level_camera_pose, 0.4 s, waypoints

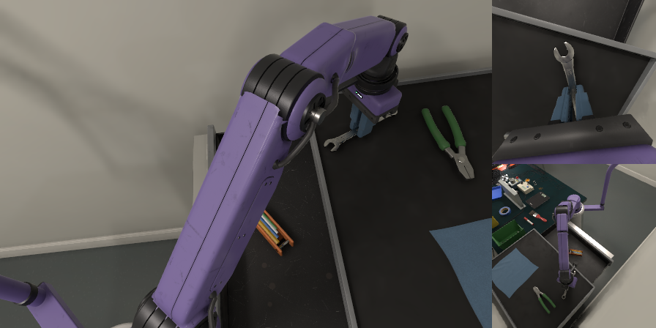R 162 568 420, 0 100 0, -47 0 88, 13. Camera 1553, -11 85 52, 99 12 0
R541642355500600500453500588013

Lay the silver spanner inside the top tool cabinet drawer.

R536634354500600500442500581000
